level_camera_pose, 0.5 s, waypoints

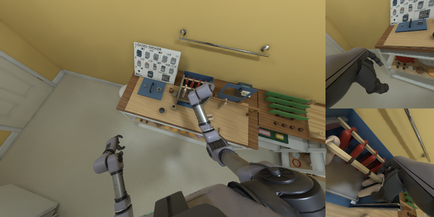R 309 712 403, 24 97 -3, 42 -7 91, 34, tips 15 12 124, 23 77 125, 5 44 65, -12 42 58, -28 40 52. L -291 809 56, 25 96 11, 45 -1 -89, 36, tips 15 -11 124, 24 -81 126, 5 -43 74, -11 -40 66, -27 -38 59. Base. Camera 935, 0 93 36, 100 0 0
R577678351524597497542493591034t500500500i500500500m500500500r500500500l500500500 L427702264525596511545499411036t500500500i500500500m500500500r500500500l500500500 B500500500

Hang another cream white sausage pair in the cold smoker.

R577678351524597497542493591036t500499500i500501500m500499501 Lt500501500m500500499r500500499
